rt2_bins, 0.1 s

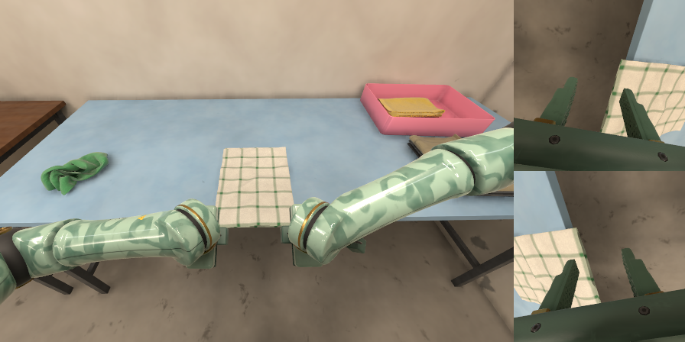R 403 -94 82, 42 -1 -91, -91 -1 -42, 53. L 402 103 77, 41 2 -91, 91 0 41, 53. Base. Head 0 45. Camera 160 0 546, 71 0 -71, 0 -100 0

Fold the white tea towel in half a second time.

0 129 128 126 129 116 129 132 129 128 125 128 115 129 133 128 128 128 128 128
